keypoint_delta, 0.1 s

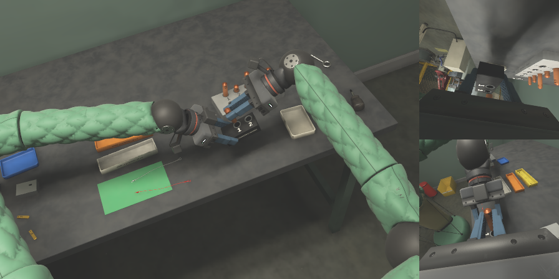R -28 860 757, -84 50 -22, -25 0 97, 15. L -34 933 746, 74 64 20, -26 0 97, 50. Camera 1043, -8 79 61, 100 10 0

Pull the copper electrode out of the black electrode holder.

R499497499496501515503500486 L499499500503499490498499509
